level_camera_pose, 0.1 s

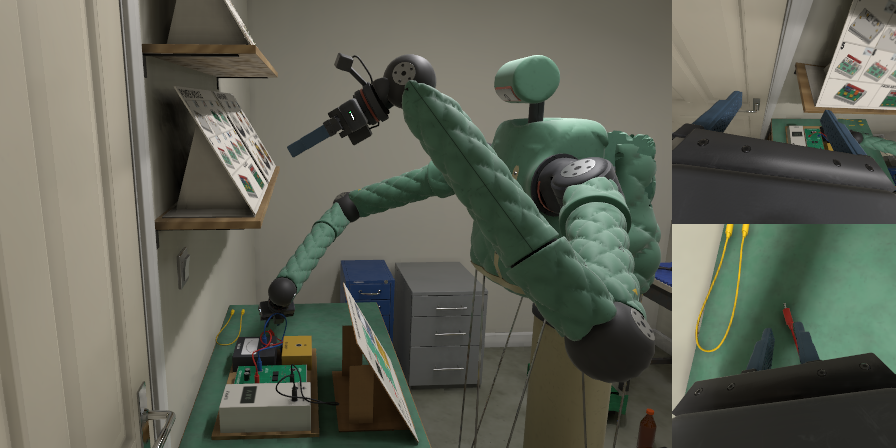R -215 731 1695, -24 76 61, 93 0 36, 30. L -56 70 939, -85 50 15, 15 -4 99, 110. Base. Camera 793, 0 22 98, 100 0 0
R446683674476576561593500536030 L486518485415550515515496599110 B500500500

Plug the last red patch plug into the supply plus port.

R447686676473573563592500539030
